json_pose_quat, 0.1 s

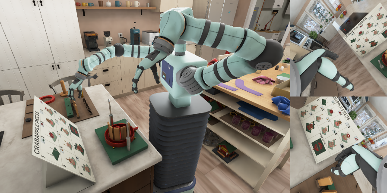R 628 -33 179, 8 2 -100, 73 68 7, 22, tips 13 22 104, 18 56 105, 3 57 105. L 311 391 423, 0 0 -100, -91 -42 0, 81, tips 13 10 103, 18 -89 104, 3 -90 105. Base. Camera 433 847 644, -22 -84 -49, -97 24 1
{"right": {"position": [0.628, -0.033, 0.179], "rotation": [0.031, 0.401, 0.915, 0.025], "gripper": 0.022, "thumb": [0.013, 0.022, 0.104], "index": [0.018, 0.056, 0.105], "middle": [0.003, 0.057, 0.105]}, "left": {"position": [0.311, 0.391, 0.423], "rotation": [0.002, 0.842, -0.540, 0.001], "gripper": 0.081, "thumb": [0.013, 0.010, 0.103], "index": [0.018, -0.089, 0.104], "middle": [0.003, -0.090, 0.105]}, "base": [0.000, 0.000, 0.000]}

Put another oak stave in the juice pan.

{"right": {"position": [0.648, -0.064, 0.151], "rotation": [0.012, 0.514, 0.858, 0.012]}}
